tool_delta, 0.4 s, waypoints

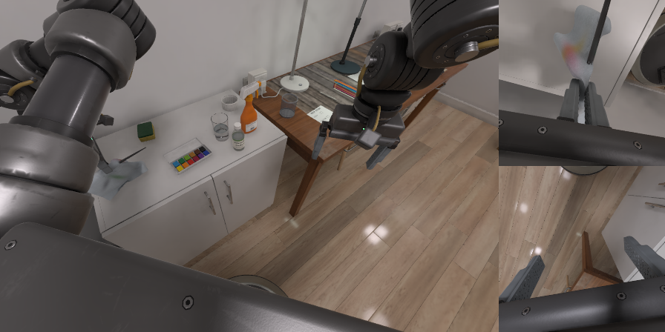R 212 330 275, 0 100 0, -97 0 24, 110. L -445 468 352, -1 100 1, 64 1 -77, 9. Base. Camera 616, 0 79 61, 100 0 0

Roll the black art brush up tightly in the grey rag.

R500500500 L514561501499500500498 B500500500
